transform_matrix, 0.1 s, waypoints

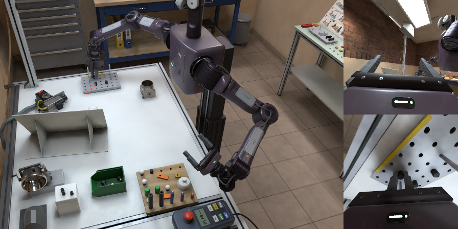R 456 -605 46, 18 18 -97, -70 72 0, 17. L 251 443 319, 45 -69 57, -84 -55 0, 110. Base. Camera 732 1246 1282, -32 -69 -65, -92 40 3
right matrix: -0.694 -0.696 0.184 0.456 -0.672 0.718 0.180 -0.605 -0.257 0.001 -0.966 0.046; gripper: 0.017
left matrix: -0.308 -0.838 0.450 0.251 0.476 -0.546 -0.690 0.443 0.824 0.001 0.567 0.319; gripper: 0.110
base: 0.000 0.000 0.000

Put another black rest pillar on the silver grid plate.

right matrix: -0.695 -0.695 0.183 0.456 -0.672 0.719 0.180 -0.605 -0.257 0.002 -0.966 0.041; gripper: 0.009
left matrix: -0.306 -0.838 0.452 0.251 0.476 -0.545 -0.690 0.444 0.825 0.004 0.565 0.319
